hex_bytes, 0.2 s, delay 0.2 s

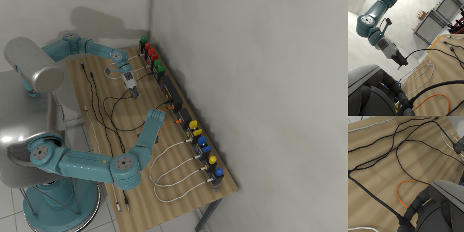R 38 1140 702, 31 91 -27, -38 38 85, 3, tips 18 33 107, 19 58 107, 7 45 63. L -73 1139 949, 31 92 -26, -39 37 84, 3, tips 18 -33 106, 18 -58 108, 6 -45 64. Base. Camera 1295, 9 80 60, 99 -11 0

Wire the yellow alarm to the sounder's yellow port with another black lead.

800800800800800800FFF800800800800800800800800800800800800800800800FFF800800800800800800800800800A0A86C805
